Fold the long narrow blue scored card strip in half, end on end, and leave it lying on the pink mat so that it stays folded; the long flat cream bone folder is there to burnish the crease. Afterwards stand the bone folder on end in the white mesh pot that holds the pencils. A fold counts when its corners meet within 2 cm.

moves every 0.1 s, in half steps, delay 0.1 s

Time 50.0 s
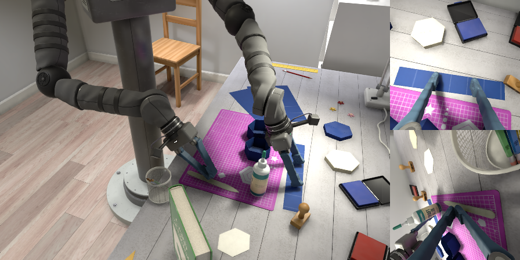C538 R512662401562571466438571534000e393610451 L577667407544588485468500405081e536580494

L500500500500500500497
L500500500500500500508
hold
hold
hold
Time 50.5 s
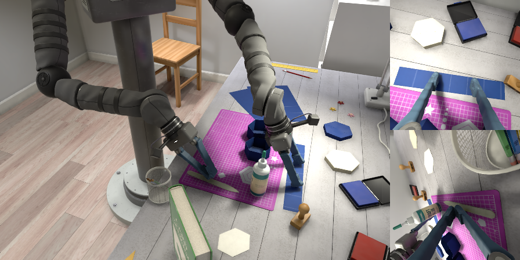C538 R512662401562571466438571534000e393610451 L577667407545588485468500405079e536580494

L500500500500500500510
R500502500
R500506500 L500500500500500500490
R500512500
R500514500
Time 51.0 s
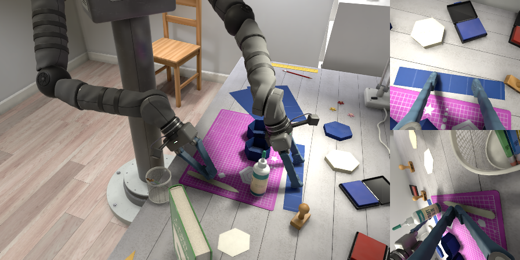C538 R512663401562571466438571534000e393610451 L577667407545588485468500405089e536580494

R500516500
R500516500
R500516500
R500516500
R500500500
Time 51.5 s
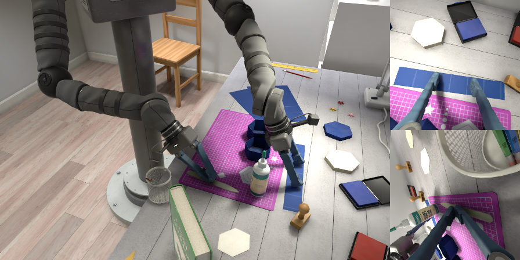C538 R512666401562571466438571534000e393611452 L577667407545588485468500405079e536580494

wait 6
L500502500
L500506500
L502506504
L503506508
L506506514
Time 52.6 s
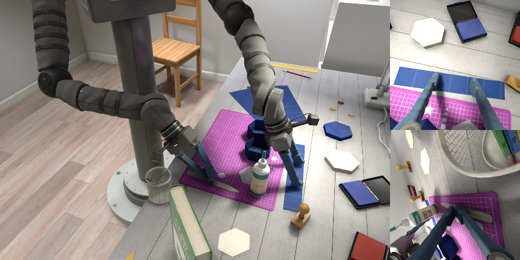C538 R512665401562571466438571534000e393611452 L577667407545588485468500405079e536580495

L509506520
L509506522
L510506524
L508506521
L506506517
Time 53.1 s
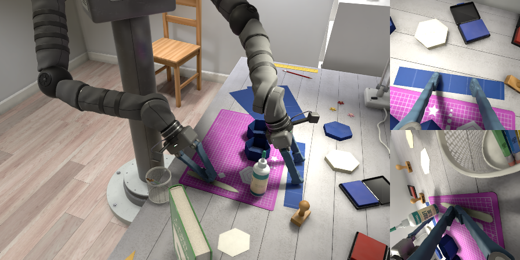C538 R512665401562571466438571534000e393611452 L578667410545588485468500405079e541581498

hold
hold
hold
hold
R500502500
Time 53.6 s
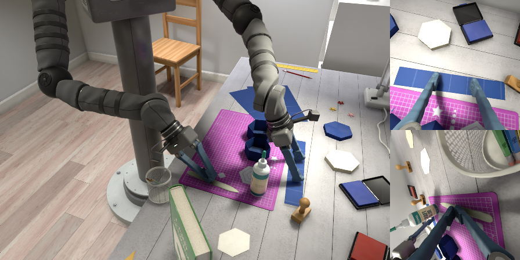C538 R512665401562571466438571534000e393611452 L579667412545588485468500405079e543582500

R499504501
R492506506
R482506510
R466506518
R457506522
R450506527
R447506530
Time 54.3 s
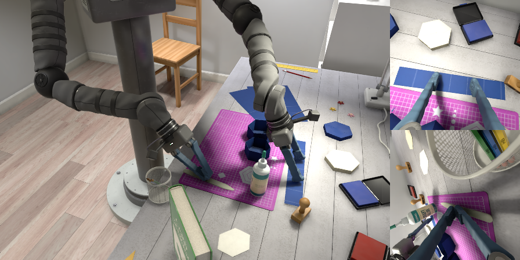C538 R508665403562570465438571534000e389612454 L579667412545588485468500405079e543582501

R447506530
R447506530
R447506530e442502511
R447506530
R450506527
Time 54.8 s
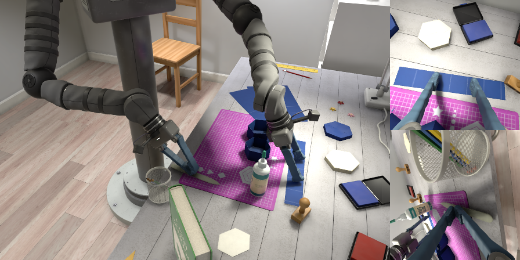C538 R498665409562570465439571534000e378614457 L579667412545588485468500405079e543582501

R455506524
R462506519
R469506518
R478498512
R487492507
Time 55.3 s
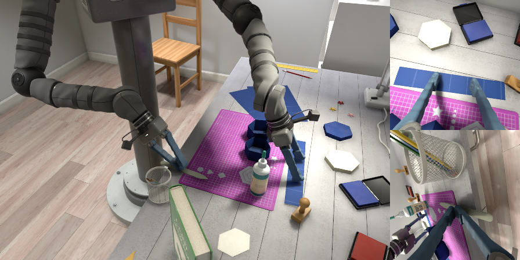C538 R489666414562570466438571534000e368614460 L579667412545588485468500405079e543582501

R496484502
R500480500
R500482497
hold
R500496500
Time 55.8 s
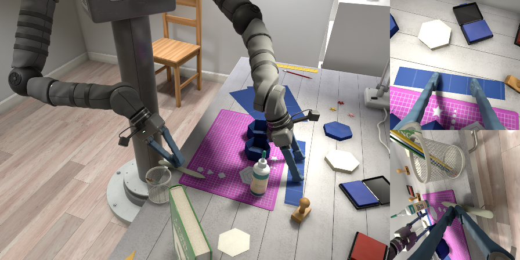C538 R488663415562571466438571534000e367613459 L579667412545588485468500405079e543582501

hold
hold
R490498507498500496510
R476496513496500490511
R450492527490502482500
R426488540484502474520
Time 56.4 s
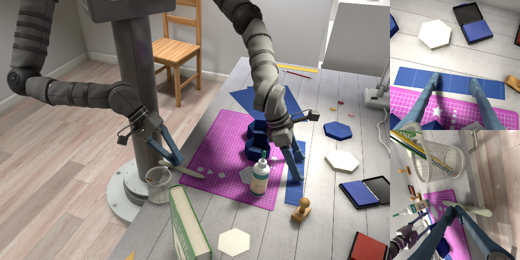C538 R486662415563569465439572534000e365613460 L579667412545588485468500405079e543582501

R409486552482502466500
R404486555479500464512e377492612
R422496544478500462500e408500617
R446512531479500464506
R471534519479500464500
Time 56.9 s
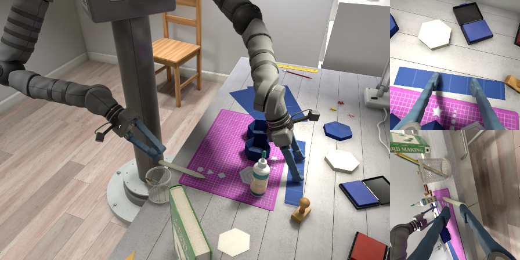C538 R469660425576548456459588524029e341614483 L579667412545588485468500405079e543582501

R485548510479500467500
R493548507482500472500
R496538504487502479500
hold
R499512501
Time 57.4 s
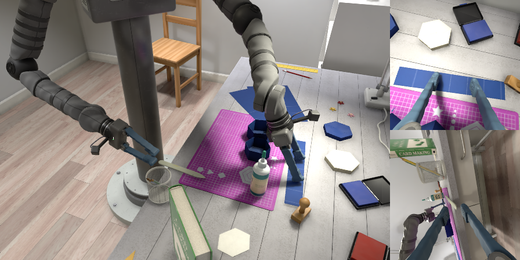C538 R466668426584527452476596513031e345620498 L579667412545588485468500405079e543582501

hold
hold
hold
hold
R510498496
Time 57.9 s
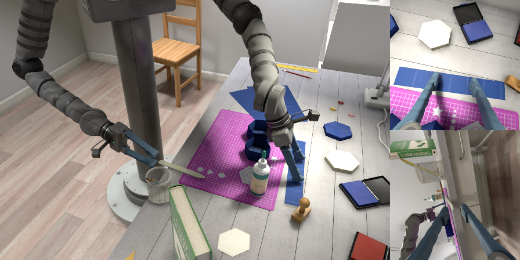C538 R466669426584524451479597512031e347621501 L579667412545588485468500405079e543582501

R517498491
R528498485
R535498481
R540498475
R540498475
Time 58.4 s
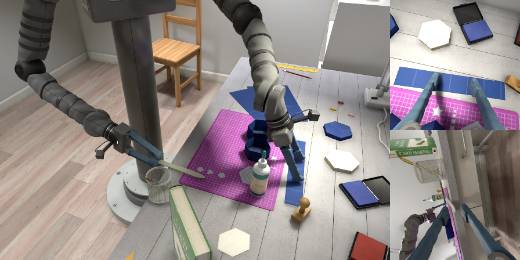C538 R471669424584524451479597512031e351623498 L579667412545588485468500405079e543582501

R538498478
R532498484500498500469
R521500487
R513500493500500500500
R506502497
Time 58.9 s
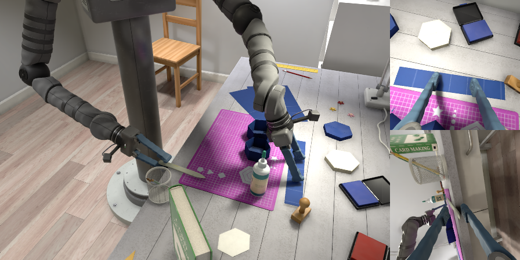C538 R477668420584524452479597512030e356624494 L579667412545588485468500405079e543582501

hold
hold
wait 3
R500490500
R500480500
R500464500
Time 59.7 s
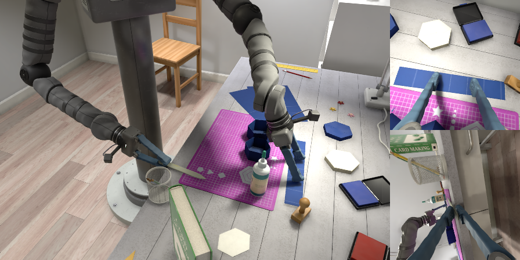C538 R478668420584524452479597512004e356624493 L579667412545588485468500405079e543582501

R500452500
R500452500
R501458501
R500474500
hold
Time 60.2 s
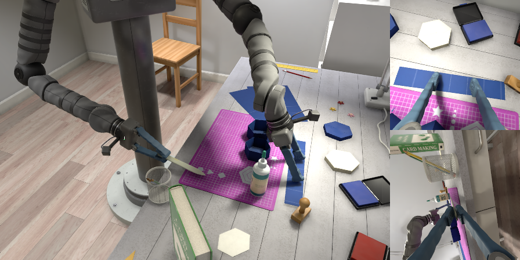C538 R477660420584525452479597512004e353622491 L579667412545588485468500405079e543582501

hold
R501498499
hold
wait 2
R508494491501500501500
R516488480503498506500
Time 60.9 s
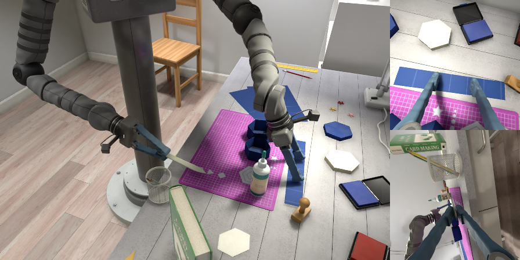C538 R478658420584524452479597512004e352622491 L579667412545588485468500405079e543582501

R533476457506496511500e508474402
R549466437509494517500e518454360
R563454416512494522500e534434325
R570450406513494527500e551416313
R573446401515494528500
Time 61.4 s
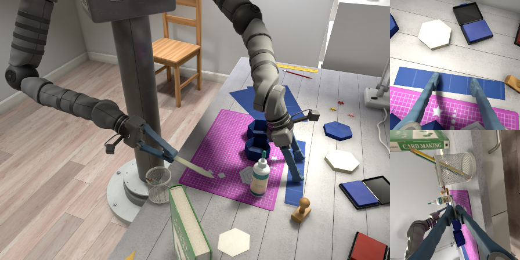C538 R485653411583532455472595515004e355617473 L579667412545588485468500405079e543582501

R574446399515492531500
R580448402513492529500
R587452406513492529500
R593460420512492525500
R595468433512490522500e624404419
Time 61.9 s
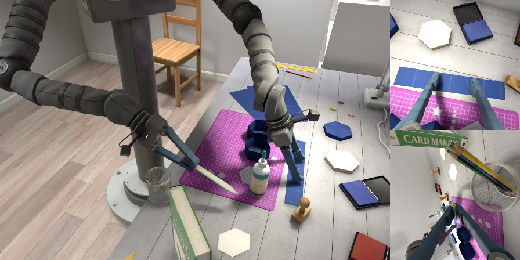C538 R503643390576553463452585523004e377593436 L579667412545588485468500405079e543582501

R596478445509490520500e627418442
R598486455506490517500e631428462
R600492462506492514500e635444483
R602496468506492514500
R601500472505492513500
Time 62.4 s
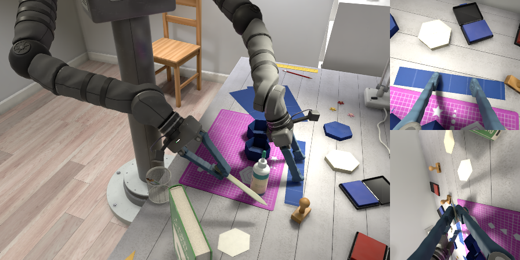C538 R522640380571565472440576524004e403579428 L579667412545588485468500405079e543582501

R598502475505490513500
R582504481
R562502487503494506500
R534504494502498504500
R517502497
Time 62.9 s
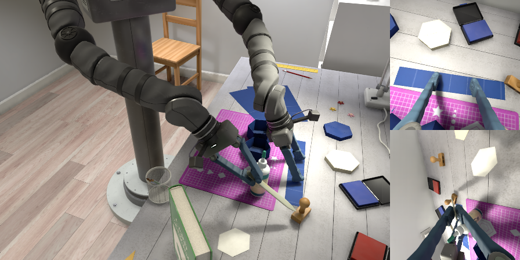C538 R539640375568570478433571522004e428575435 L579667412545588485468500405079e543582501

hold
hold
hold
hold
R501510499
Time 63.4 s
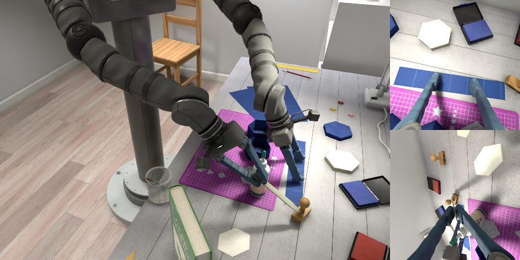C538 R540640375567571478433571522004e430574436 L579667412545588485468500405079e543582501

R503520497
R501530499
R497534500
R492532503
R489526503
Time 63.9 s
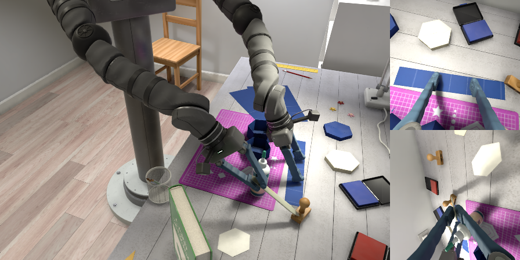C538 R540645375567570478433571522004e433576438 L579667412545588485468500405079e543582501

R489520503
hold
hold
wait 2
R500502500
R497506500
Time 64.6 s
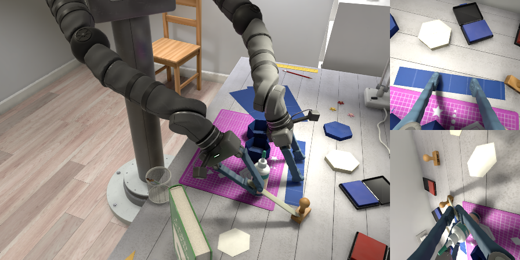C538 R539648375567570478433571522004e431578438 L579667412545588485468500405079e543582501

R496510502
R493512502
R493514502
R493514502
R494516503
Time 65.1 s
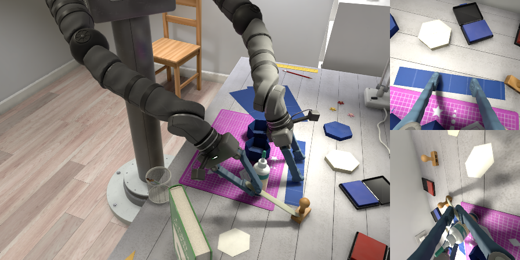C538 R538650376568570478433571522004e430579438 L579667412545588485468500405079e543582501

R494514503
R493516504
R500498500 L500500500
hold
hold
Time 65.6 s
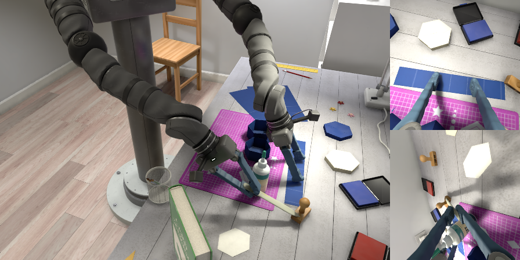C538 R537650376568570478434572522004e429580438 L579667412545588485468500405079e543582501

hold
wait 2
R500504500
R500508500500500503500 L500502500
L501502501
L503502506
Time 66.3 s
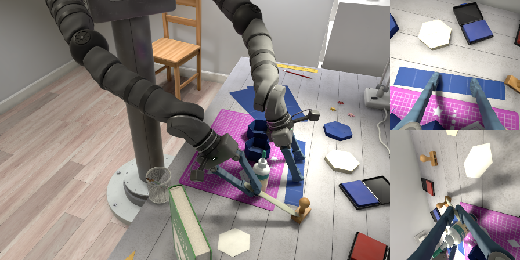C538 R538650376568570478433571522004e430580439 L579667412545588485468500405079e543582501

R499506501 L504502510
R499506501 L506502514
L508502518
L509502520
L509502517
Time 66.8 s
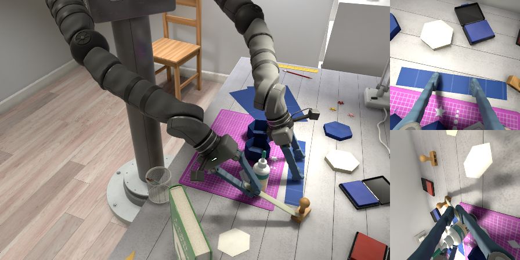C538 R538651376568570478434571522004e430580439 L579667414545588485468500405079e547583504

L506502514
hold
L502502504
hold
hold
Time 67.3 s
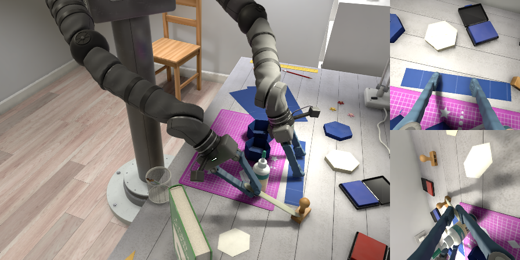C538 R538651376568570478434571522004e430580439 L580667416545588485468500405079e548583505

L501504501
L501508501
L502508504
L503508506
L506508511
L506508517
L509508522
L509508522
L508508518
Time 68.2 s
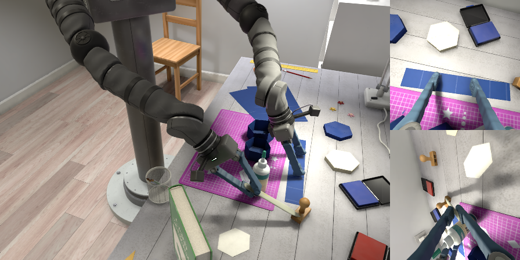C538 R538651376568570478434571522004e430580439 L581667418545588485468500405079e551584508

L507508515
hold
hold
hold
hold
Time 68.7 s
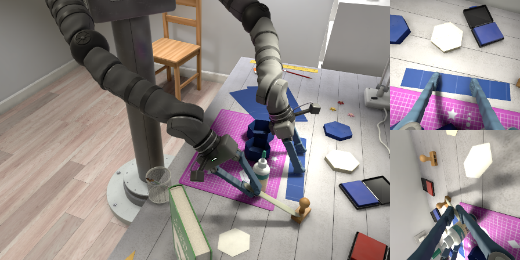C538 R538651376568570478434571522004e430580439 L582667420545588485468500405079e552584510

R500492500 L503508506500500503500
R501478499 L503508508502500504500
R503458497 L506508511503500508500
R501442496500500500500 L506508514503500508500
R480442500500502497500 L507508515503500511500
R455446507497504494500 L507508515503500511500
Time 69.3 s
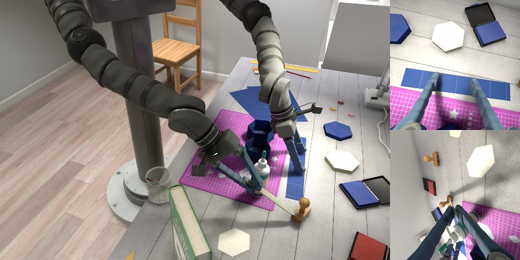C538 R538645376567571478432570522004e429577437 L583667422542590486468500405079e553583511

R420460517496508490500 L507508515503500511500
R392472529495510487500 L507508515503500511500
R374482543497510483500 L506508517503500511500
R368484551495510482500 L506508517503500511500
R370492561495508482500 L506508514503500511500
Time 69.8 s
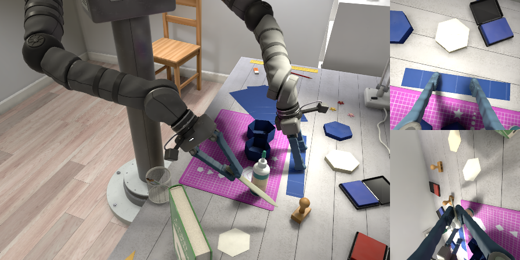C538 R522637379569566471438575524004e401579428 L584667424535593488467500405079e555583512

R376498569494508480500e334550538 L506508514503500511500
R386506582494506480500e347558556 L506508511505500513500
R395514593491504480500e359564573 L506508511503500511500
R405524603491502480500e373568586 L506508511503500511500
R413530608491502480500e385570600 L505508513503500511500
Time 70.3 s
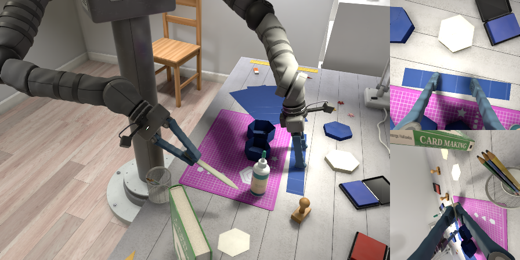C538 R496638395576555465450584523004e363592439 L585667427527596491467500405079e556582512

R418534612491500480500e394568611 L505508513503500511500
R421536615491500480500e401566624 L505508513503500511500
R426536618491500480500e410562635 L506508511503500511500
R432536623491500480500e420558645 L504508510503500511500
R442534627491498483500 L504508510503500511500
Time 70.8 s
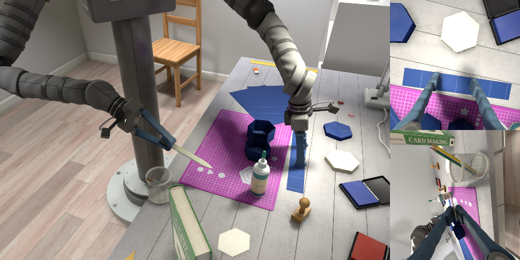C538 R480644418582542462462591518004e344605462 L585667429519598493467500405079e556581512

R451532633493496485500 L504508510503500511500
R464528637493496485500 L504508510504500510500
R474526638494496486500 L504508510503500508500
R483522633494496489500
R489520625496496490500
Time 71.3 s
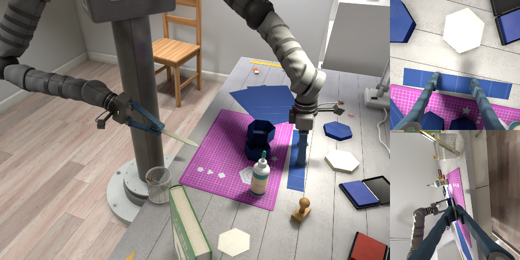C538 R472650445587531462472595513004e335613494 L586668430512599496468500405079e555580510

R494514599
R496510571497496494500
R500506541
hold
hold
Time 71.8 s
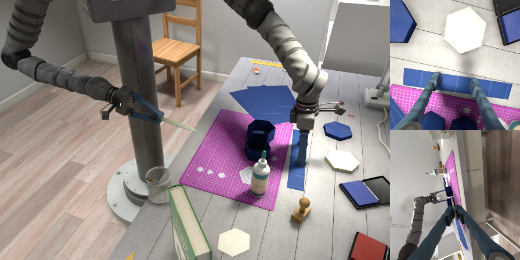C538 R470653462589526463475596509004e335615511 L586668430512599496468500405079e555580510

hold
hold
hold
L500498503
L500490500
L496486493
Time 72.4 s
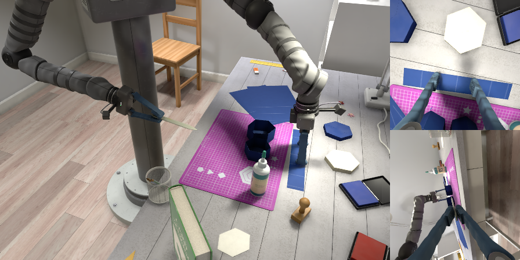C538 R470653462589526464475596509004e335615511 L586668431512599496468500405079e556580510

L490486482
L484492476
L482498475
L487502479
L494506489
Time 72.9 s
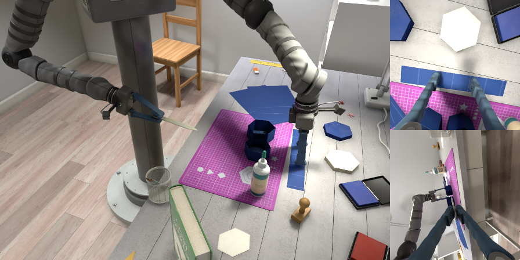C538 R470653462589526464475596510004e335615511 L584666428512599496468500405079e554579508

hold
hold
hold
hold
L499506501
L499512504
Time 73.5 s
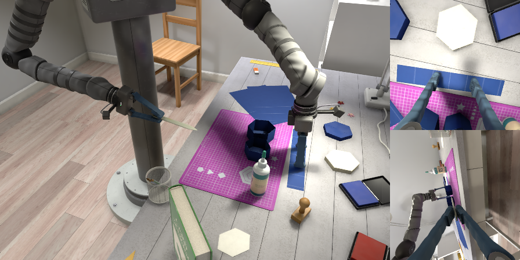C538 R470653462589526464475596510004e335615511 L583667426512599496468500405079e552579506

L499514504
L500514503
L500512503
L500512506501498501493
L502512507
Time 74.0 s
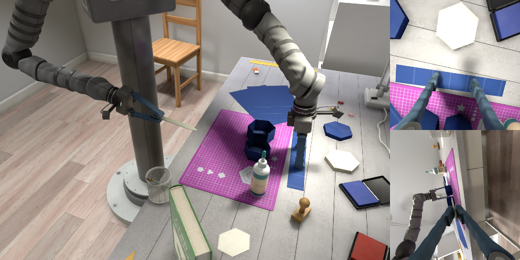C538 R470653462589526464476596509004e335615511 L583668427512599496468500405079e551579506

L503512508500500500490
L503512511500500500490
L505512513500500500490
L503512511500500500490
L503512511500500500490
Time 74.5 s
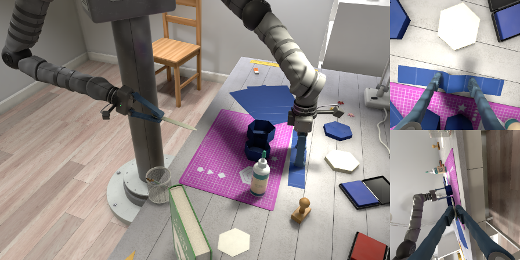C538 R470653462589526464476596510004e335615511 L584668427512599496468500405069e552580506

L505512513500500500490
L505512513
L503512511500500500490
L503512511500500500490
L505512513500500500490
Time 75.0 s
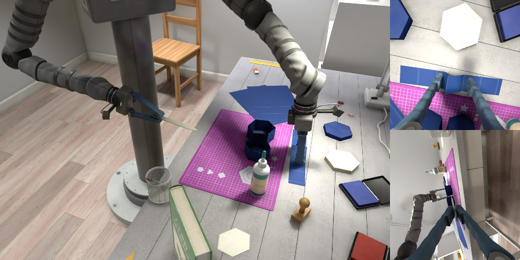C538 R470653462589526464476596510004e335615511 L584668429512599496468500405059e553580508

L505512513500498500490
hold
L503512506500500500490
L502512504500500500490
L502512504500500500490
hold
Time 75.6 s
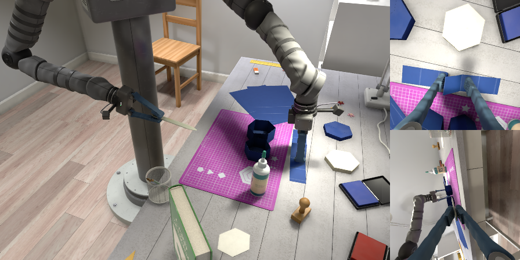C538 R470653462589526464476596509004e335615511 L585668430512599496468500405049e554580509

hold
L500510503500500500495
hold
L500510503
hold
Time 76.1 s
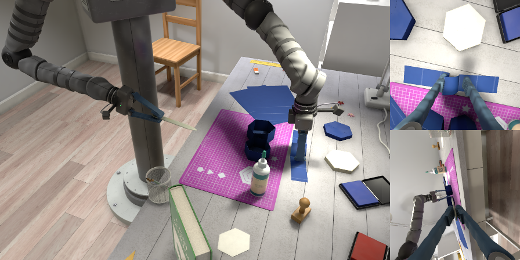C538 R470653462589526464476596509004e335615511 L585668430512599496468500405037e554580509

hold
L502510504500500500493
L502510507500500500490
L503510508500500500492
L503510508500500500490
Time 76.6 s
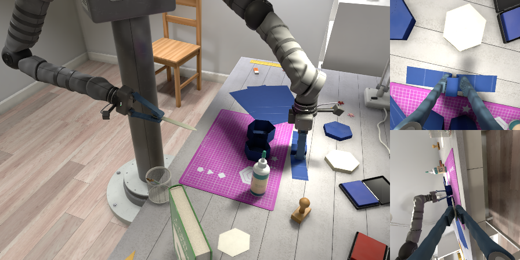C538 R470653462589526464476596510004e335615511 L585668430512599496468500405023e555581510

L503510508
L502508507500500500491
L503508508
L502508507500500500497
L503508508
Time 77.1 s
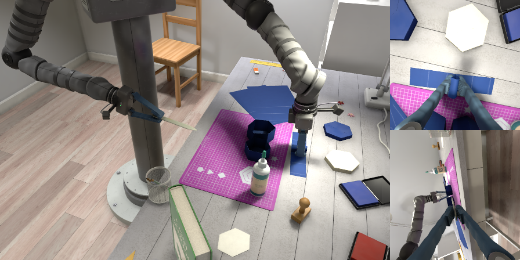C538 R470653462589526464476596509004e335615511 L585668432511599496468500405004e556581511

L503508508
L504510510
L504510510
L504510510
L506510511
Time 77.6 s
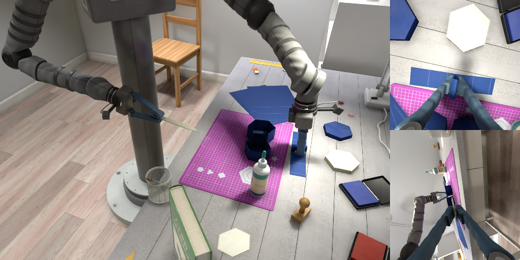C538 R470653462589526464476596510004e335615511 L586668432511599496468500405004e556581512

L505512513
L505512513
hold
hold
hold
